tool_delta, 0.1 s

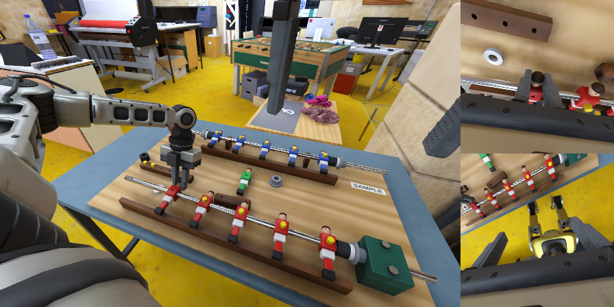R 96 68 134, 0 100 0, 84 0 -54, 110. L -155 420 365, -12 93 -35, 93 -1 -37, 20. Base. Head 33 39. Camera 485, 0 63 78, 100 0 0

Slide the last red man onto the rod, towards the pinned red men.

R500500500 L500500499500501500515 B500500500 E500499
